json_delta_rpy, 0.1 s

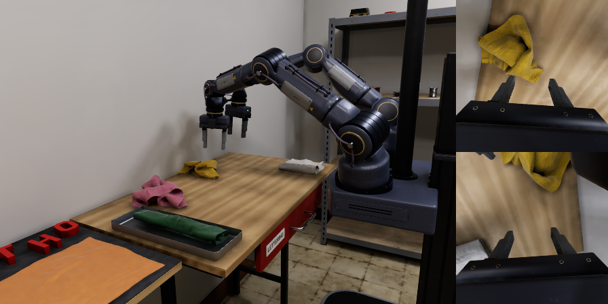R 628 -81 950, 8 3 -100, 97 -21 7, 70. L 640 76 926, 6 0 -100, -95 -31 -6, 64. Base. Camera -107 1166 1219, 52 -82 -24, -85 -53 -3

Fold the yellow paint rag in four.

{"right": {"position": {"x": -7.2, "y": -5.3, "z": 1.1}, "rotation": {"roll": 0.4, "pitch": 0.6, "yaw": 0.8}, "grip": 0.61}, "left": {"position": {"x": -3.0, "y": 1.0, "z": -9.3}, "rotation": {"roll": -0.2, "pitch": 0.7, "yaw": 3.4}, "grip": 0.52}}
